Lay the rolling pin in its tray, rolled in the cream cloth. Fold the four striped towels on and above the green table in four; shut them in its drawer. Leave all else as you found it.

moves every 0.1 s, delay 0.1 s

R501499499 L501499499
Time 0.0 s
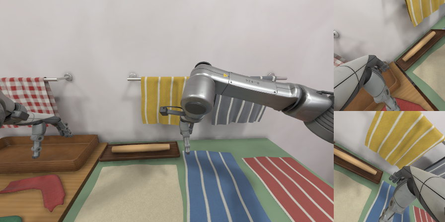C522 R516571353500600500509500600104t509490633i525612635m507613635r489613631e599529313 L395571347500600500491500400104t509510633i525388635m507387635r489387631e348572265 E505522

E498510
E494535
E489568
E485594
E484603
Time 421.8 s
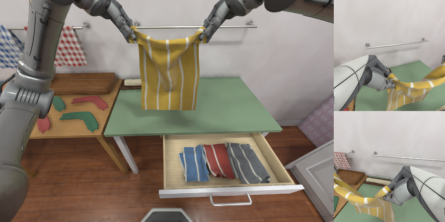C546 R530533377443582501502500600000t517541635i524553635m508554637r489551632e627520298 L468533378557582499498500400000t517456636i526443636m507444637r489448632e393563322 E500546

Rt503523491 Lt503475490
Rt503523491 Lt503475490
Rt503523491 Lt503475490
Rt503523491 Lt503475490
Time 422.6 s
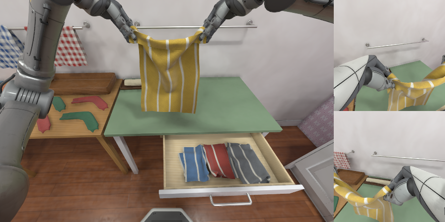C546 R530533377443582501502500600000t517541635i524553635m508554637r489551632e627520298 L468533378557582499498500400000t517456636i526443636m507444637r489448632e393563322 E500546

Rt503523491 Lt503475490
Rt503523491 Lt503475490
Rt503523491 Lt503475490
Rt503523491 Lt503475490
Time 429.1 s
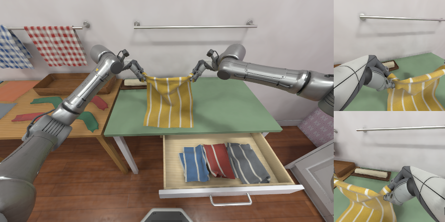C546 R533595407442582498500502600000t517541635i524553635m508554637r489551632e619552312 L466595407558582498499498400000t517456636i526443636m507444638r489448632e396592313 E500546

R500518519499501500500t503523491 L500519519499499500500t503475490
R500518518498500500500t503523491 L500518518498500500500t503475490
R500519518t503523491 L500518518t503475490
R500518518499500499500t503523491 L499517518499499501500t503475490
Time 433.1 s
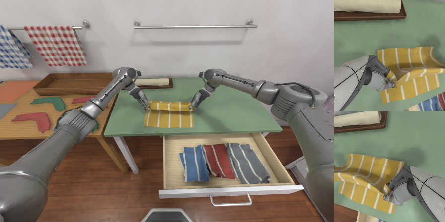C546 R535637388442554439501576566000t517541635i524553635m508554637r489551632e600567322 L469637391557553438500424435000t518455635i526443636m507444638r489448632e413594319 E500546

R500514479490500500500t503523491 L499514479491501500500t503476490
R500512480492500500500t503523491 L499513480492500500500t503476490
R499511483493500500500t503523491e494506502 L500511483493500500500t503476490
R500508487495500500500t503523491 L500507487494500500500t503476490
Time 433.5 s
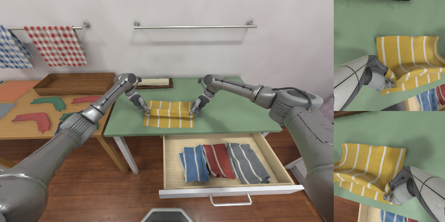C546 R535643380442546433501583556000t517541635i524553635m508554637r489551632e600571321 L469642384557546432500417444000t518454635i526443636m507444638r489448632e413597317 E500546

R499504491496500500500t503523491 L500505491496500500500t503476490
Rt503523491 L499502494t503476490
Rt503523491 Lt503476490
R500499499t503523491 Lt503476490
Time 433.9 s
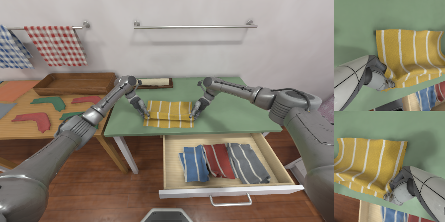C546 R535644378442543431501585553000t517541635i524553635m508554637r489551632e600571321 L469644381557543430500415447000t518454635i526443636m507444638r489448632e413598317 E500546

Rt503523491 Lt503476490
Rt503523491 Lt503476490
Rt503523491 Lt503476490
R500498497t503523491 L500499498t503476490
R500498495t503523491 L500499496t503476490
R500499493t503523491 L500499493t503476490
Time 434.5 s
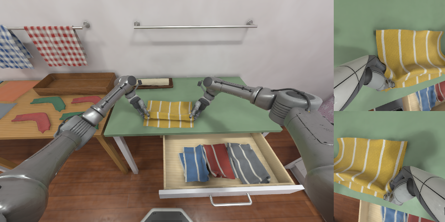C546 R535644378442543431501585553000t517541635i524553635m508554637r489551632e601571321 L469644381557543430500415447000t518454635i526443636m507444638r489448632e412599316 E500546

R500499491500499500500t503523491 L500499491t503476490
R500499489t503523491 L499499489t503476490
R500499488t503523491 L499499487t503476490
R500499488t503523491 L500499487t503476490
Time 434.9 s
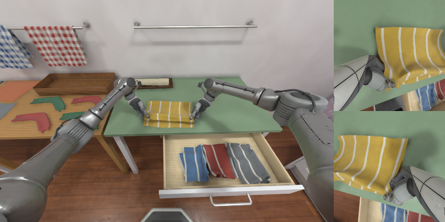C546 R535644374442543431500585553000t517541635i524553635m508554637r489551632e604571319 L469644377557544430500415447000t518454635i526443636m507444638r489448632e409601313 E500546

R500499489t503523491 L500500489t503476490
R500499491t503523491 L500499492500501499500t503476490
R500499493t503523491 L500499493t503476490
Rt503523491 Lt503476490
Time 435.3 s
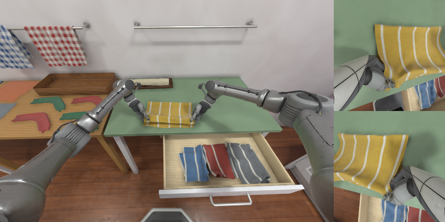C546 R535644371442543431500585553000t517541635i524553635m508554637r489551632e607570318 L469644374557543430499415447000t518454635i526443636m507444638r489448632e407604311 E500546

R500499497t503523491 Lt503476490
Rt503523491 Lt503476490
Rt503523491 Lt503476490
Rt503523491 Lt503476490
Rt502521492m498492495r500501500 Lt503478491i496512495
Rt501513495i499496498m499499497r500506500 Lt501488495i497505497m499504496r500495500
Rt499499498i501510501m499509498r500511500 Lt499504498i499492500m499493497r500487500
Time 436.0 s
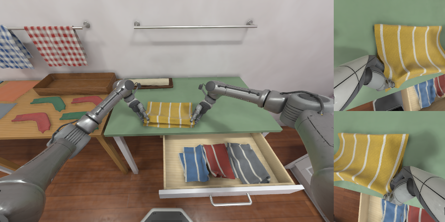C546 R535644370442543431500585553000t517541635i524553635m507554637r489552631e607570317 L469644374557543430499415447000t518454635i525443636m507444638r489448632e407604311 E500546

Rt499492500i500514500m500514499r500514500 Lt498512499i500489500m499490498
Rt498489500i500514499m500513499r500509499 Lt498515500i500490499m500488499r500487500
Rm500507501r500508500 Lt498511500m500492500r500493500
Rt499497500i500503500m500502500r500504500 Lt499504500i500498499m500497500
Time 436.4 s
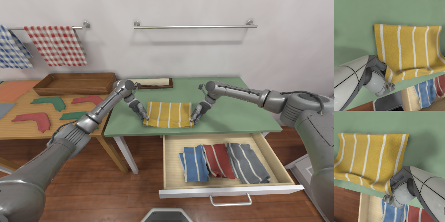C546 R535644370442543431500585553017t516534634i525568635m506568635r489565631e607570317 L469644374557543430499415447017t516466634i525432635m506433635r489433632e407604311 E500546

hold
Li500501500
Ri500499500
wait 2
R501499499 L497499498
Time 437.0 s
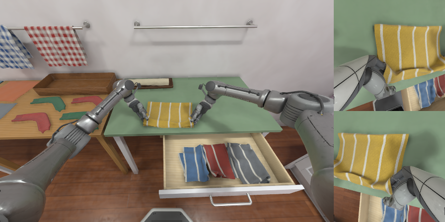C546 R535644370442543431500585553020t516533634i525568635m506568635r489569631e607570317 L469644374557543430499415447020t516468634i525432635m506431635r489431632e407604311 E500546

R504499498r500501500 L495499498i500499500
R507499498 L492499497e495497500
R509499497t500499500i500501500m500501500 L491499497m500499500r500499500e494496500
R511499497501500500500 L488499497501499501500
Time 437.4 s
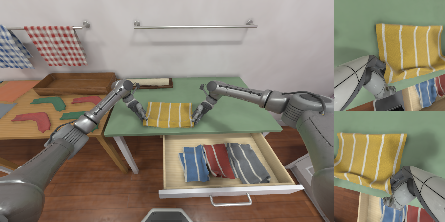C546 R538644370442543431500585553020t516533634i525569635m506569635r489570631e608570316 L466644373557543430499415447020t516468634i525431635m506431635r489431632e405603310 E500546

R513498497t500498500i500502500m500502500r500502500 L486498497t500502500i500498500m500498500r500498500
R514497497502500500500 L485498496502500500500
R514497497502500500500t500498500i500502500m500502500r500502500 L486497497502500500500t500502500m500498500r500498500
R512497497503500500500 L487497497503500500500
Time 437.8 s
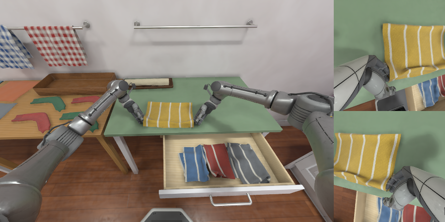C546 R543643369442545432500584555024t515531634i525571635m506571635r488572631e612569314 L460644372557545431500416445024t515470634i525429635m506429635r489429632e400603308 E500546

R511496498503500500500i500502500m500502500r500501500 L489496498503500500500t500501500i500499500
R509496498t500499500i500501500 L491497498t500501500m500499500r500499500
R506497498501500500500 L493497499501500500500
R503499499501500500500
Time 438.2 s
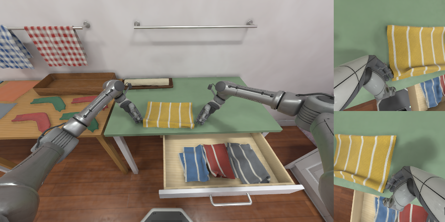C546 R547643369442547433500582557027t515529634i525572635m507573635r488572631e616568312 L456643372557547433500418443026t515470634i525428635m506428635r489427632e397603306 E500546

hold
hold
hold
hold
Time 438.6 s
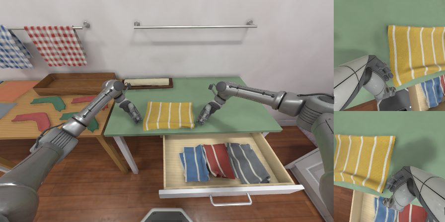C546 R547643369442547433500582558027t515529634i525572635m507573635r488572631e616568312 L456643372557547433500418443026t515470634i525428635m506428635r489427632e397603306 E500546

B501500500
B508500499
B518500499
B525500498
B523499498
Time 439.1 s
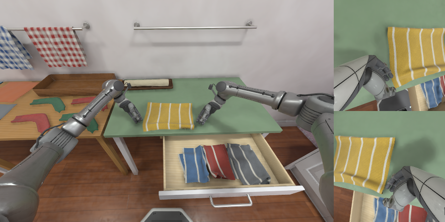C545 R547642370442547434500581558027t515529634i525572635m507573635r488572631e615569315 L456642373557548433500418442026t515471634i525428635m506428635r489427632e397603310 E500546

B514499499
L500496495
hold
hold
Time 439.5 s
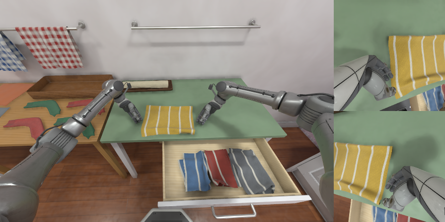C546 R547643368442547433500582558027t515529634i525572635m507573635r488572631e616568310 L456643371557547433500418443026t515471634i525428635m506428635r489427632e396603305 E500546

hold
hold
hold
hold
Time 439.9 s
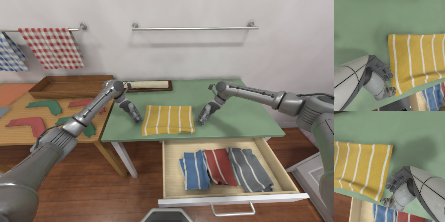C546 R547643369442547433500582557027t515529634i525572635m507573635r488572631e616568311 L456643372557547433500418443026t515471634i525428635m506428635r489427632e397603306 E500546

R500497497
hold
hold
R499496499502498500500t500499500i500501500r500501500 L500496500502502500500t500501500i500499500m500499500r500499500
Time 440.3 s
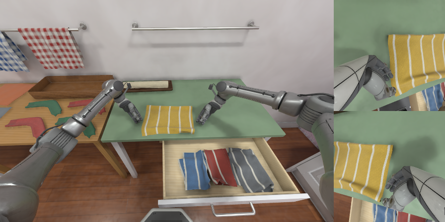C546 R547642369442547433500582558027t515529634i525572635m507573635r488572631e616568312 L456643372557547433500418443026t515471634i525428635m506428635r489427632e397603306 E500546

R499492497504496500500t500498500i500502500m500502500r500502500 L501492500504504500500t500502500i500498500m500498500r500498500
R498487496507493499500t500498500i500502500r500503500 L501487501507507501500t500503500i500497500m500498500
R498484494509491499500r500502500 L502483502509509501500r500498500
R497480494511489498500t499497500i500503500m500503500r500503500 L502480503511511501500t499503500i500497500m500497500r500497500
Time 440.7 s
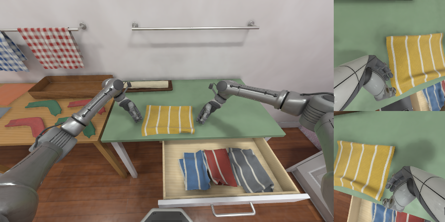C546 R547639368447552433497578563030t515528634i525574635m507574635r488575631e618565310 L456639373552552432497422437031t515473634i525426635m506426635r489425632e396601307 E500546

R495479494512487498500t500498500i500502500m500501500r500501500 L503479504513513501500m500498500
R494479494513486499500t499495500i500504500m500504500r500504500 L504480504513514502500t499504500i500496500m500496500r500496500
R493481494513486499500t500498500i500501500m500501500r500501500 L504481504513514501500t500502500i500498500m500498500r500498500
R493484494513486499500t499496500i500504500m500504500r500504500 L505484504513513501500t499504500i500496500m500495500r500496500
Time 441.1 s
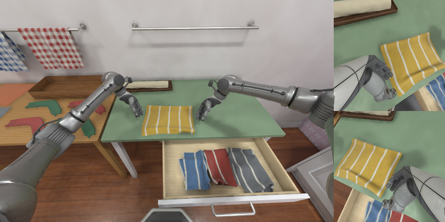C546 R546632366461565435486566574037t514524634i525577635m507577635r488578631e621560309 L457632375538565434486434426038t514476634i525422635m507422635r489421632e396598309 E500546

R493487495513486498500t500499500i500501500m500501500r500501500 L505487504514513501500t500502500i500499500m500498500r500499500
R492491496513486499500t499496500i500504500m500505500r500504500 L506491505513514501500t499505500i500496500m500496500r500496500
R492494497512487499500t500499500i500501500m500501500r500501500 L506494505512515500500t500502500i500499500m500499500r500499500
R491497498511486500500t499496500i500504500m500504500r500504500 L508497506511515500500t499504500i500496500m500496500r500496500
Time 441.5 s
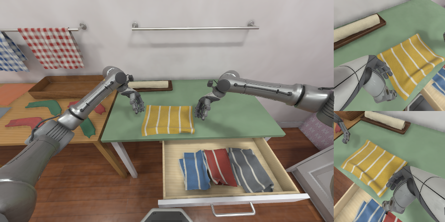C546 R543628365475577442471551581043t514521634i525580635m507581635r488581631e623558308 L459628378525577441471448420045t514480634i525419635m507418635r489418632e396596311 E500546

R490498498509486500500t500499500i500501500m500501500r500501500e495499505 L509498506510516499500t500501500i500499500m500499500r500499500
R487499499509486501500t499496500i500504500m500504500r500504500 L512499507509517499500t499503500i500496500m500497500r500496500
R485499499509486500500t500499500i500501500m500501500r500501500 L514500507509517499500t500501500i500499500m500499500r500499500
R484500498509485500500t499496500i500504500m500504500r500504500 L516499508509516499500t499503500i500497500m500497500r500497500
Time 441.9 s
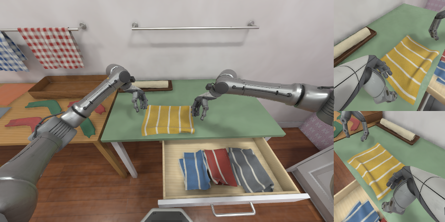C546 R539628365486585449455540580049t513518634i525584635m507584635r488584631e621558309 L463628381513585448452460422050t513482634i525416635m507416635r489415632e399594314 E500546

R483501497509485500500t500499500i500501500m500501500r500501500 L518500507509516499500t500501500i500499500m500499500r500499500
R482501498509486501500t499496500i500504500m500503500r500504500 L520500508509517499500t499503500i500497500m500497500r500497500
R481501498509486501500t500499500i500501500m500501500r500501500 L520500508509517499500t500501500i500499500m500499500r500499500
R479501498509486500500t499497500i500503500m500503500r500503500 L521501508509517499500t499503500i500497500m500497500r500497500
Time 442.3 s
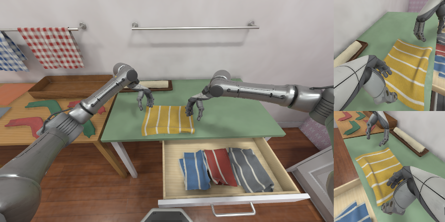C546 R533628365495591458439530573055t513515634i525587635m507587635r488587631e618560312 L470628385503590457434470432055t513485634i525414635m507413635r488413632e405592318 E500546

R479501498509486500500t500499500i500501500m500501500r500501500 L522501508510516499500t500501500i500499500m500499500r500499500
R479501499509486500500t499497500i500503500m500503500r500503500 L522502508510516499500t499503500i500497500m500497500r500497500
R479502499509486501500t500499500i500501500m500501500r500501500 L522501508509516499500t500501500i500499500m500499500r500499500
R478502498509485500500t499497500i500503500m500503500r500503500 L522502507509517499500t499503500i500497500m500497500r500497500
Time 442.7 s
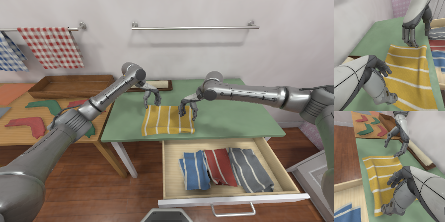C546 R525629366503595470425522563060t512513634i525589635m507589635r488589631e614562315 L479629389495595470419479446060t512487634i525411635m507411635r488411632e413591321 E500546

R478503498508485500500t500498500i500501500m500501500r500501500 L522503507509517499500t500501500i500499500m500499500r500499500
R479503498508485501500t500497500i500503500m500503500r500503500 L520503507509517498500t500503500i500497500m500498500r500497500
R480504499508485502500 L519503506508516498500
R480506499508484503500 L519506505507517496500
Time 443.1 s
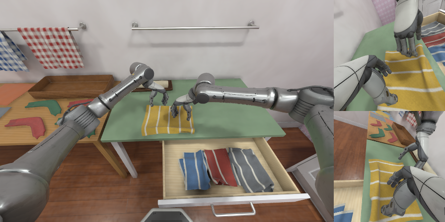C546 R516631366507598482413515548065t512511634i525591635m507591635r488592631e609565318 L487631393491598483408486465064t512489634i525409635m507409635r488408632e420590323 E500546

R479510499507483504500e484508508 L519509506507517495500m500499500
R479514500506483504500 L519514506506517495500
R479515501506483505500 L519516506505516495500
R480516500505484504500 L518516504505515495500
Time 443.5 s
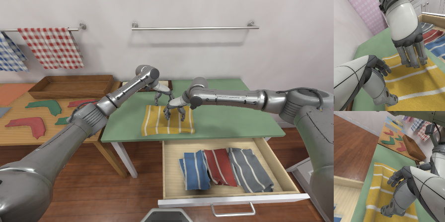C546 R508636367505600493404506526066t512510634i525592635m507592635r488593631e603569320 L495637397494600493401494487066t512490634i525408635m507408635r488407632e429589325 E500546

R483515500504486504500 L515513503505513496500
R486511500503490503500 L511510502504510497500
R490507499503493502500 L508507501502507498500
R495503499 L504503500501504499500
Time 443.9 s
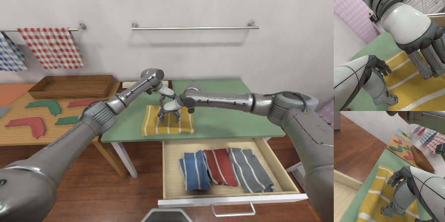C546 R501642367500600499400501509066t512510634i525592635m507592635r488593631e598573322 L502642399499600499400499504066t512490634i525408635m507408635r488407632e437588326 E500546

hold
R499499499
R499499499500500500500
hold
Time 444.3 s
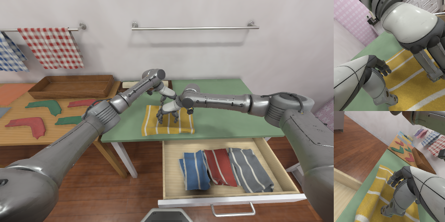C546 R500643367500600500400500507066t512510634i525592635m507592635r488593631e597574322 L502643399500600500400500506066t512490634i525408635m507408635r488407632e437588326 E500546

hold
R500501501 L499500498
R500503503 L499501498
R500506505 L499503498
R501509506 L500504498
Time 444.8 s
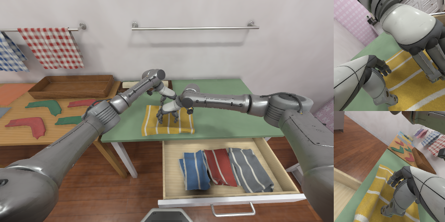C546 R500644369500600500400500507066t512510634i525592635m507592635r488593631e596575322 L502643399500600500400500506066t512490634i525408635m507408635r488407632e438588326 E500546

R501510505 L500505498
R500510504 L500506498
R499508501 L499506498501500499500
R500507500 L499506499
